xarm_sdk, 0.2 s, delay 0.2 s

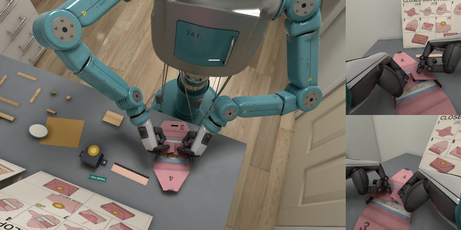R 463 -57 864, -8 61 -79, 99 13 0, 0, tips 21 44 80, 17 47 124, 6 44 75. L 458 -8 852, 8 -61 -79, -99 -13 0, 0, tips 21 -44 80, 17 -48 125, 6 -43 75. Base. Camera 718 -28 1733, -40 -3 -92, -19 98 5
right.set_servo_cartesian([463.5, -56.8, 863.8, 179.9, -38.1, 97.5])
right.set_gripper_position(0)
right.move_thumb(20.8, 44.3, 80.2)
right.move_index(17.4, 47.0, 124.3)
right.move_middle(6.1, 43.8, 74.6)
left.set_servo_cartesian([458.2, -8.3, 851.7, -179.8, -38.2, -82.8])
left.set_gripper_position(0)
left.move_thumb(21.1, -43.7, 80.4)
left.move_index(17.1, -48.0, 124.6)
left.move_middle(6.3, -43.1, 74.6)
base.move(0.0, 0.0, 0.0)

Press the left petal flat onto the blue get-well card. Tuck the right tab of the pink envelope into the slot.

right.set_servo_cartesian([463.5, -56.8, 863.8, 179.8, -38.1, 97.4])
right.move_thumb(21.0, 44.3, 80.5)
right.move_index(17.1, 48.3, 124.5)
right.move_middle(6.1, 43.8, 74.5)
left.set_servo_cartesian([458.5, -8.0, 851.4, -179.8, -38.3, -82.8])
left.move_thumb(21.6, -44.0, 80.1)
left.move_index(16.9, -47.6, 124.5)
left.move_middle(6.0, -43.8, 75.3)
